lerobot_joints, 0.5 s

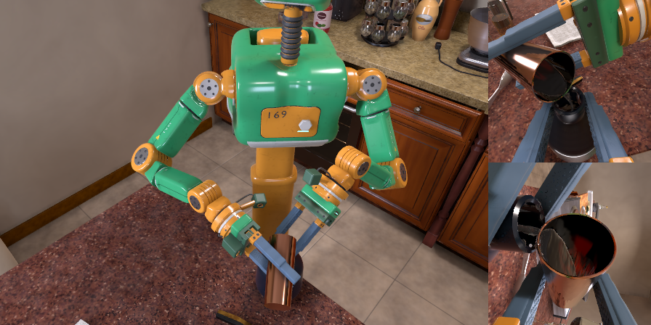R joints 31 44 -41 114 -131 30 -79, 477 -38 1086, 69 67 -27, 26 12 96, 48. L joints 30 18 -37 126 -141 79 4, 392 -42 1061, 47 -65 -60, -82 -58 -1, 37. Torso joints 892. Camera 846 -128 1695, -75 2 -66, 3 100 0
{"right_j1.pos": 30.6, "right_j2.pos": 44.3, "right_j3.pos": -41.1, "right_j4.pos": 113.7, "right_j5.pos": -131.2, "right_j6.pos": 29.6, "right_j7.pos": -79.0, "right_grip.pos": 61, "left_j1.pos": 30.3, "left_j2.pos": 18.4, "left_j3.pos": -36.9, "left_j4.pos": 125.6, "left_j5.pos": -140.7, "left_j6.pos": 79.4, "left_j7.pos": 4.4, "left_grip.pos": 46, "t1.pos": 891.6}

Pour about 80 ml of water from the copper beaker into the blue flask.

{"right_j1.pos": 29.9, "right_j2.pos": 44.2, "right_j3.pos": -40.8, "right_j4.pos": 114.0, "right_j5.pos": -132.7, "right_j6.pos": 28.4, "right_j7.pos": -79.8, "right_grip.pos": 48, "left_j1.pos": 30.6, "left_j2.pos": 18.3, "left_j3.pos": -37.0, "left_j4.pos": 125.3, "left_j5.pos": -140.6, "left_j6.pos": 79.8, "left_j7.pos": 4.5, "left_grip.pos": 34, "t1.pos": 891.6}
